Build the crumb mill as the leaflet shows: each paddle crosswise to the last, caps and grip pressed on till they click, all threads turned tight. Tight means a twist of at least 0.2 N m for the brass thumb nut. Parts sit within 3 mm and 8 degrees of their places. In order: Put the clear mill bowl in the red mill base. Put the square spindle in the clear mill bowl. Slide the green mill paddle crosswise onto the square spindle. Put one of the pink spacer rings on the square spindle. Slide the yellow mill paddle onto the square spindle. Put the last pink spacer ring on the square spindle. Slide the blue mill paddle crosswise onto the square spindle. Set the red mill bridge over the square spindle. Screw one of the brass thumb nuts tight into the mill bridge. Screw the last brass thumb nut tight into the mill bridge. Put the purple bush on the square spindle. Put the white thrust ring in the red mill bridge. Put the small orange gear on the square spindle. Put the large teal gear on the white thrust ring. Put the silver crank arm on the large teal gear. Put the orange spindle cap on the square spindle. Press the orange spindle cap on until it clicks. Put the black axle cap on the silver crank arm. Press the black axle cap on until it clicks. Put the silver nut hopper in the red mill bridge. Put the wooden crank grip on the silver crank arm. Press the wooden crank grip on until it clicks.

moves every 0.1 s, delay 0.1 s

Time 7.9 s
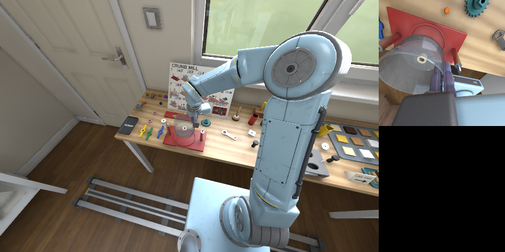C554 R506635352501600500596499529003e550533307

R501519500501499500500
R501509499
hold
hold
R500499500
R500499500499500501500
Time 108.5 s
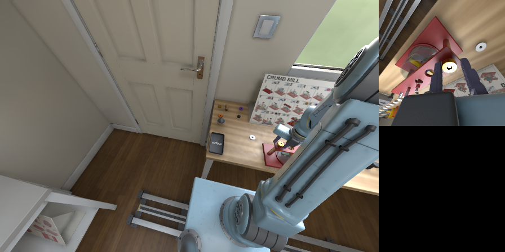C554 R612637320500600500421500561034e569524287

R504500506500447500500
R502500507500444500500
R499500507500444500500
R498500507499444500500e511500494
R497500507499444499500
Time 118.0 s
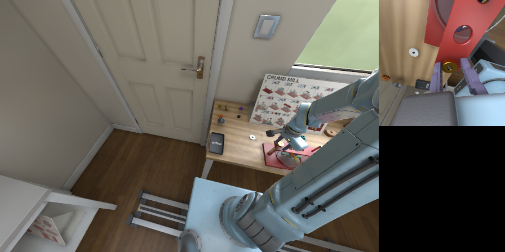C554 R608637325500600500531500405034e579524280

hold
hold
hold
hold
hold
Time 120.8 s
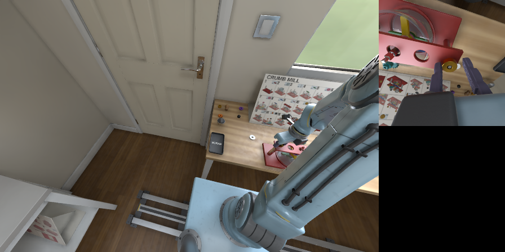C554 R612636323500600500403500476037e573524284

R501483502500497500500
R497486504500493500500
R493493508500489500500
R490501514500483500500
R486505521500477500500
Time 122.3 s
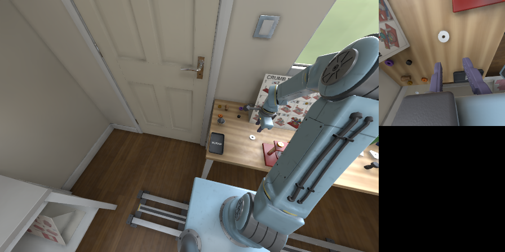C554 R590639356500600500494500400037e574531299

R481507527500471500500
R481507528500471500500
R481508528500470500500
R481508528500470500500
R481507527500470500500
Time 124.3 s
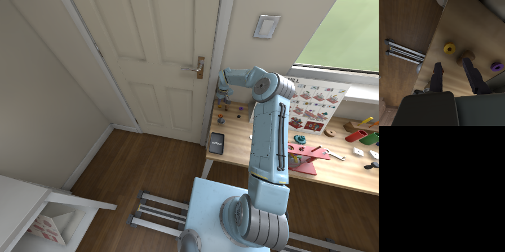C554 R551655412500600499587500550037e570572340

R498510504501495500500
R500505501
hold
R500500500500500500500
R500500500
hold
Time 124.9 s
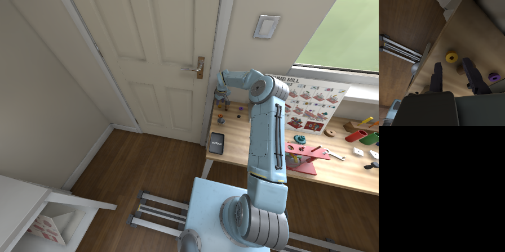C554 R550658413500600500584500554037e569574341

hold
hold
R502505500
R504511499
R504516499
R503517500500499500500
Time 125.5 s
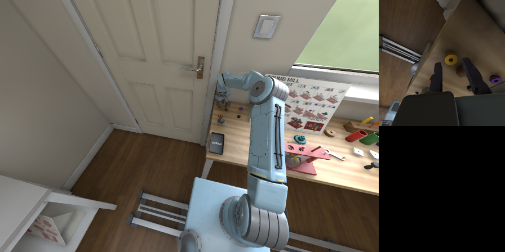C554 R551662413500600500584500554037e570575342

R503514501
R503509501500500500500
hold
hold
hold
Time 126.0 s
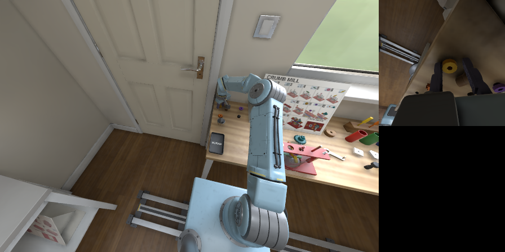C554 R552666413500600500584500554037e571578343

R500500500500500500463
hold
hold
hold
hold
hold
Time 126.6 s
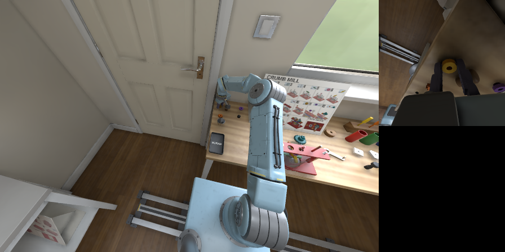C554 R552667413500600500584500554026e571578343

R500498500
R500491500
R500484500
R503482497500499500500
R507483493500497500500
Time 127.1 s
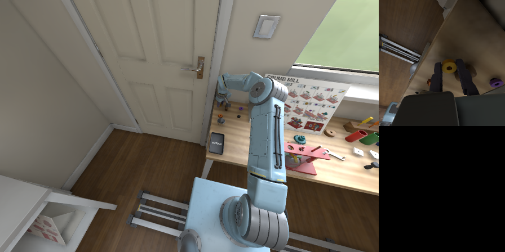C554 R553661413500600500584500555026e571575341

R515484485500495500500e516482487
R522484477500493500500e523476481
R532480467500491500500e528469473
R537476461500490500500
R540475458499489500500
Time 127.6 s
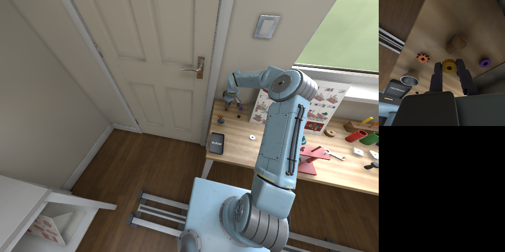C554 R569649397500600501574499568026e583560329

R540474458499488500500
R542474457499488500500
R542473456500488500500
R541475457500488500500
R541475457499488500500e518478455
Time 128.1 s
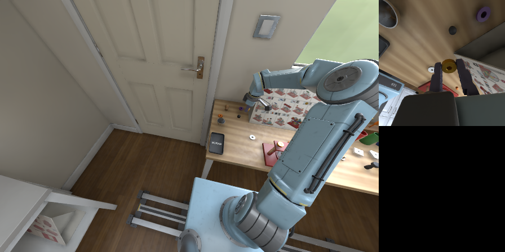C554 R589637375500600501558500581026e595543305

R542477457499488500500
R544480456499488500500
R543484455500488500500
R544487455500487500500
R544490454500487500500
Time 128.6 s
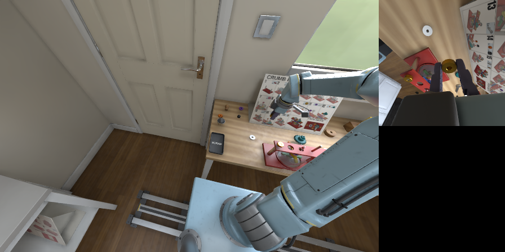C554 R612626352500600500538500593026e602534282

R545493453499487500500
R544494454499487500500e509497464
R545494454499487500500e510499464
R546494453500488499500
R543494456500488499500
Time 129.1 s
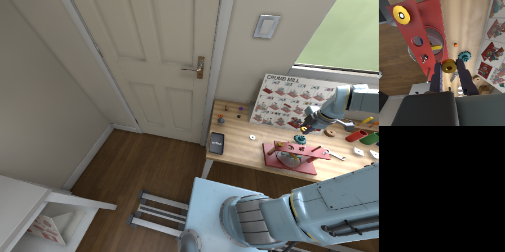C554 R637623326500600500515500599026e606532262

R539495460500488500500
R533499466500490500500
R525509474499492500500
R519518481499493500500
R511521490
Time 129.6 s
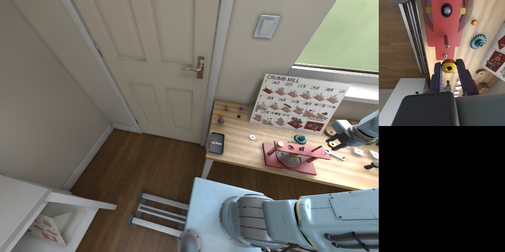C554 R653625309500600500497500600026e611535252

R504517496500498500500
R500509500
R500504500
hold
hold
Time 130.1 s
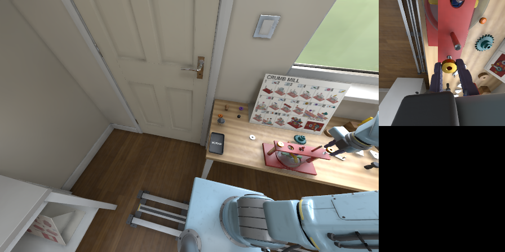C554 R654630308500600500495500600026e614537251

hold
R504504502
R507508503
R506511503
R502510501
R501510500
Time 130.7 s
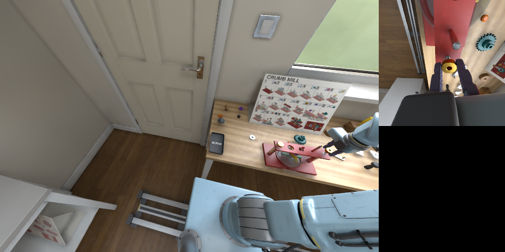C554 R656634309500600500495500600026e617539253

R501509500
R500505500
hold
hold
R498502501500522499500e498498503
R496502501500544499500
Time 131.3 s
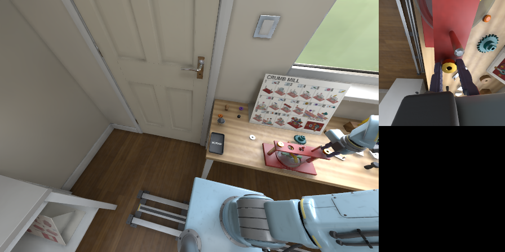C554 R656636309500600500499500600026e618540253

R495502502501552500500
R495502503501554500500
R496502504501555500500
R497502505500555500500
R498502506500557500500
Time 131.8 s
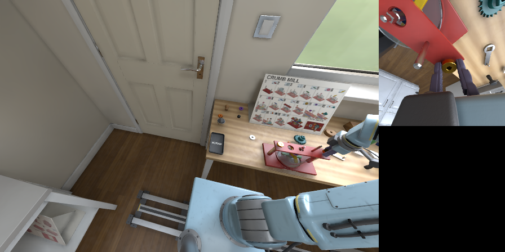C554 R654637311500600500582500557026e612535262

R499502507501558500500
R501502507501558500500
R502502507500557500500
R503502506500558500500e495500515
R504502506501558500500
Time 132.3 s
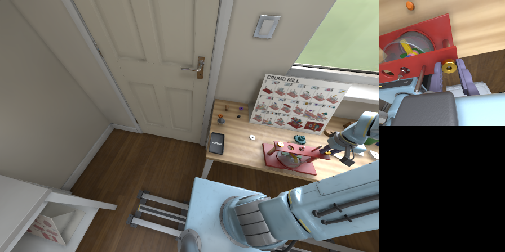C554 R653637314500600500589500455026e607534271

R505502505501558500500
R506502504501559500500
R506502502501559500500
R506502501501557500500
R506502500501558501500
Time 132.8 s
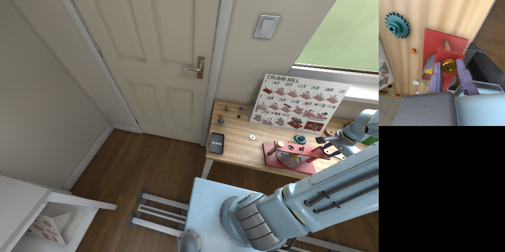C554 R656637315500600500503500400026e603534279

R506502498501559501500
R505502497501559500500e496502511
R504502496501557500500
R503502495501558500500
R502502495501558500500
